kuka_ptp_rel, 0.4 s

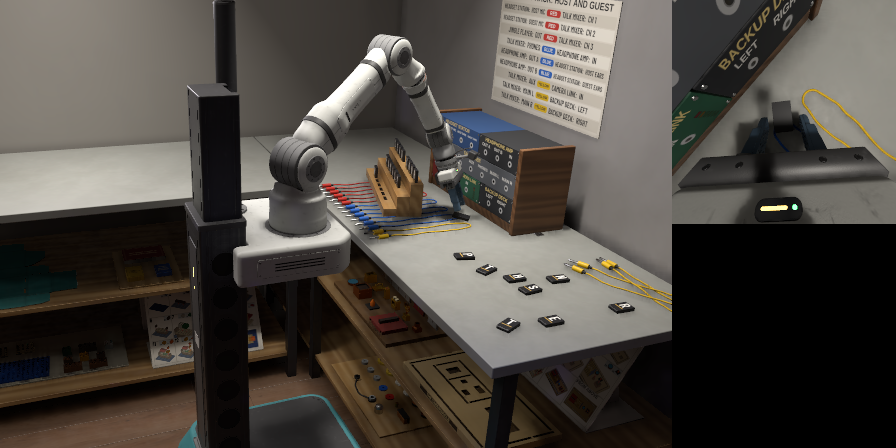R joints -25 50 91 -35 36 -83, 656 191 47, 26 -25 -93, -70 -71 0, 44. Torso joints 519. Base. Camera -491 -1542 796, 36 85 -38, 92 -38 3

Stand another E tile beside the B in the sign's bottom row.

PTP_REL {A1 0.94, A2 3.06, A3 -1.64, A4 -0.66, A5 -1.85, A6 -1.40}
